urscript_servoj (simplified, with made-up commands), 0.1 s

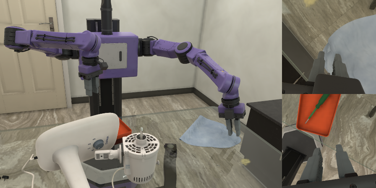R joints 116 42 78 109 75 109 -12, 453 -130 922, 0 0 -100, 66 -75 0, 29. L joints 99 27 49 33 -44 -77 -26, 715 423 796, 22 18 -96, -74 -60 -29, 20. Torso joints 609. Camera 1363 -193 1300, -88 27 -40, 28 96 3
right: servoj([2.0315, 0.7387, 1.3601, 1.8994, 1.3115, 1.8990, -0.2120])
right: rq_move(176)
left: servoj([1.7300, 0.4734, 0.8587, 0.5824, -0.7648, -1.3450, -0.4586])
left: rq_move(200)
set_torso([0.609])

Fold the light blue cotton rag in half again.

left: servoj([1.7830, 0.4957, 0.9100, 0.6019, -0.7226, -1.4494, -0.6956])
left: rq_move(189)
